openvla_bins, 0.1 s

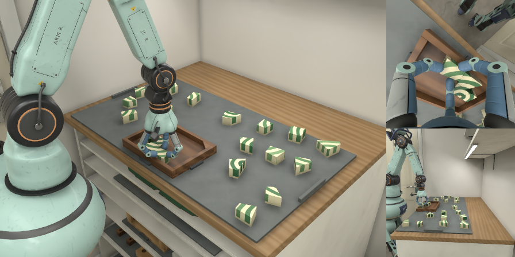R -89 75 1163, 1 86 51, -80 -30 51, 32, tips 0 -23 132, 22 12 133, -22 11 133. Base. Camera 1592, -3 -85 -52

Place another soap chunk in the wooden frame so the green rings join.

128 127 128 128 128 128 31 128 128 128 134 129 131 123 128 131 128 128 128
